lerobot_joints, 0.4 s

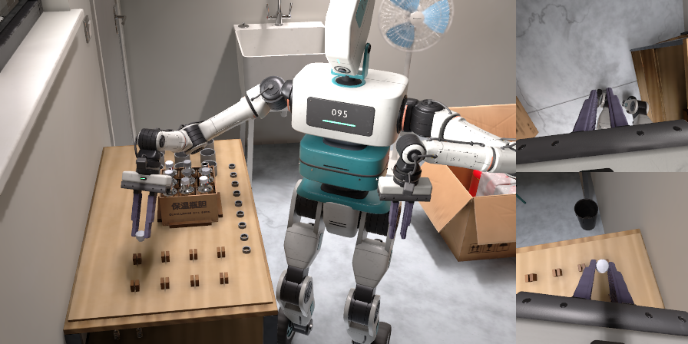R joints 44 49 -17 87 55 -88 -1, 604 -420 182, 50 9 -86, 19 -98 0, 25. L joints 90 60 -79 125 97 -99 86, 363 239 206, 0 0 -100, 36 -93 0, 20. Torso joints 346. Base. Camera 1655 373 1145, -79 -33 -51, -39 92 0
{"right_j1.pos": 43.5, "right_j2.pos": 48.8, "right_j3.pos": -16.5, "right_j4.pos": 86.6, "right_j5.pos": 55.4, "right_j6.pos": -88.0, "right_j7.pos": -1.3, "right_grip.pos": 20, "left_j1.pos": 90.4, "left_j2.pos": 60.0, "left_j3.pos": -79.2, "left_j4.pos": 124.9, "left_j5.pos": 96.7, "left_j6.pos": -98.9, "left_j7.pos": 86.3, "left_grip.pos": 15, "t1.pos": 346.3, "forward.pos": 0.0, "left.pos": 0.0, "turn_left.pos": 0.0}

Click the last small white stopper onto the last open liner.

{"right_j1.pos": 25.3, "right_j2.pos": 62.3, "right_j3.pos": -0.3, "right_j4.pos": 103.5, "right_j5.pos": 71.2, "right_j6.pos": -90.8, "right_j7.pos": -3.7, "right_grip.pos": 0, "left_j1.pos": 90.4, "left_j2.pos": 60.0, "left_j3.pos": -79.2, "left_j4.pos": 124.9, "left_j5.pos": 96.7, "left_j6.pos": -99.0, "left_j7.pos": 86.3, "left_grip.pos": 15, "t1.pos": 346.3, "forward.pos": 0.0, "left.pos": 0.0, "turn_left.pos": 0.0}
